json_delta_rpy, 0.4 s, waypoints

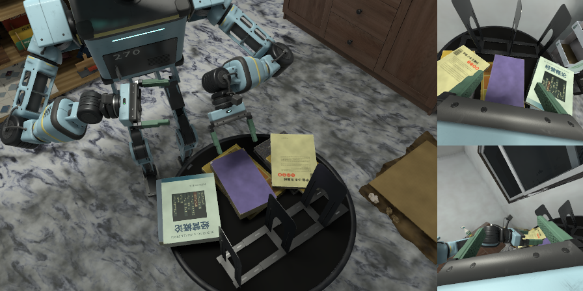R 470 1 374, 32 95 5, 90 -29 -31, 110. L 548 187 187, 75 4 -67, 5 -100 0, 110. Base. Camera 1188 -82 1100, -57 19 -80, 35 94 -3

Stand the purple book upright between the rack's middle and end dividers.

{"right": {"position": {"x": -21.1, "y": 43.7, "z": -77.7}, "rotation": {"roll": 19.0, "pitch": 17.6, "yaw": 6.1}}, "left": {"position": {"x": -0.1, "y": -0.1, "z": -0.8}}, "base": {"forward": 0.0, "left": 0.3, "turn_left": 0.0}}
